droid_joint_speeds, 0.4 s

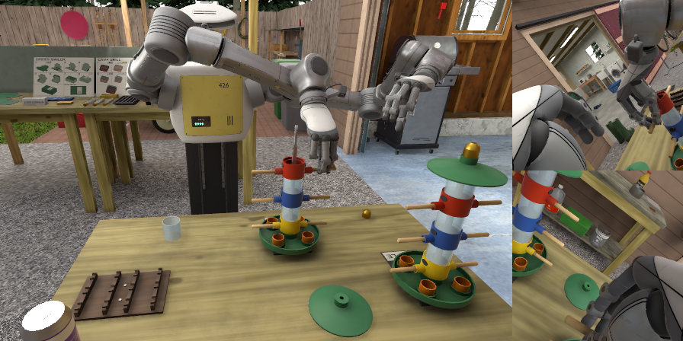R joints 118 11 -93 89 79 -77 111, 599 231 219, 1 1 -100, 100 -10 0, 3, tips 17 40 134, 27 59 135, 7 60 135, -11 47 60. L joints 15 78 22 106 123 -68 -29, 552 434 312, 29 -40 -87, -51 70 -50, 66, tips 12 -10 134, 25 -92 136, 7 -92 135, -11 -44 72. Torso joints 573. Base. Camera 1238 -66 513, -89 19 -41, 20 98 1

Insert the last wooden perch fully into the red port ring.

[0.01, 0.08, -0.03, 0.11, 0.00, 0.03, 0.05, 1.00, 0.000, 0.005, 0.000, -0.001, -0.003, 0.000, -0.002, -0.003, 0.000, 0.000, 0.000, 0.000, 0.00, 0.00, 0.00, 0.01, 0.00, 0.00, 0.00, 0.36, 0.000, 0.000, 0.000, 0.000, 0.000, 0.000, 0.000, 0.000, 0.000, 0.000, 0.000, 0.000, 0.001, 0.000, 0.000, 0.000]
